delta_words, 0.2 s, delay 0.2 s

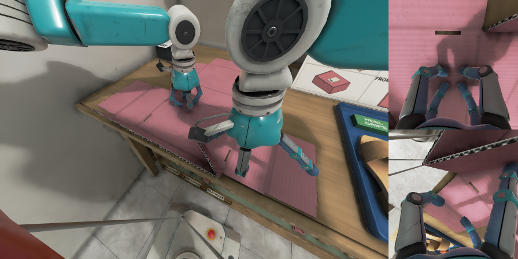R 110 237 123, 21 97 -12, 49 0 87, 43, tips 0 -28 111, 97 0 108, 0 28 111, -96 0 108. L -26 295 356, 0 100 2, -28 -2 96, 31, tips 0 23 120, 21 0 120, 0 -21 119, -21 0 120. Base. Head 22 51. Camera 307, 0 78 63, 100 0 0

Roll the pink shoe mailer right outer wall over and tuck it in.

R right 32 up 66 away 5 tipaway 1 ccw 6 tipleft 1 open 1t500500500i499500500m500501500r501500501 L down 17 near 4 tipnear 1 open 13t500505503i508500503m500492503r492500503 B500500500 E499500
